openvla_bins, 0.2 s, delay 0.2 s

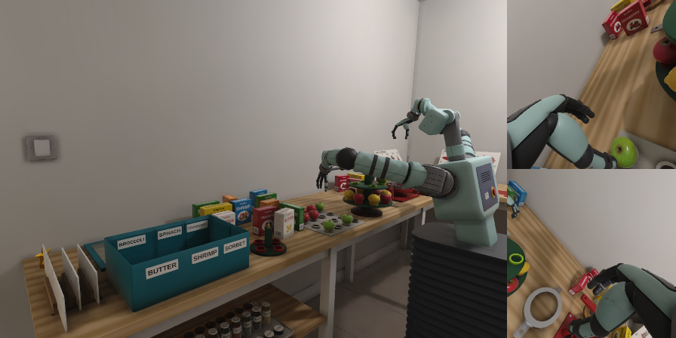R 843 -183 1716, -1 99 15, -65 -12 75, 51, tips 12 7 104, 18 71 105, 4 71 105. L 378 104 1632, 0 99 14, 19 14 -97, 63, tips 13 -1 104, 18 -77 106, 3 -77 105. Base. Camera 479, 1 -99 -15

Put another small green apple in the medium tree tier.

128 128 128 128 128 128 163 128 128 128 128 128 128 128 128 128 127 140 130 128 128 128 199 128 128 128 128 128 128 128 128 128 128 128 128
